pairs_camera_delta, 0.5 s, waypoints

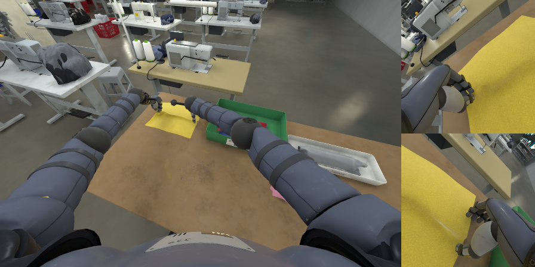R -30 -105 834, 1 60 80, 21 -79 58, 62, tips 15 8 124, 21 85 125, 4 85 125, -13 86 122, -27 88 109. L -263 -146 849, 1 59 80, -23 78 -57, 0, tips 16 -44 122, 20 -56 125, 4 -53 124, -13 -51 122, -27 -52 109. Base. Head 0 52. Camera 621, 0 -61 -79

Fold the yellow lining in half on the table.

R: position x=+0 y=+4 z=+8 rotation rx=+0.0 ry=+0.1 rz=+0.0 grip=-1 thumb thumb_x=+0 thumb_y=+0 thumb_z=+0 index index_x=+0 index_y=+0 index_z=+0 middle middle_x=+0 middle_y=-1 middle_z=+0 ring ring_x=+0 ring_y=+0 ring_z=+0 little little_x=+0 little_y=-1 little_z=+0 | L: thumb thumb_x=+1 thumb_y=-14 thumb_z=-6 index index_x=+0 index_y=+11 index_z=-4 middle middle_x=+0 middle_y=+4 middle_z=-2 ring ring_x=+0 ring_y=+0 ring_z=+0 little little_x=+0 little_y=+0 little_z=+0
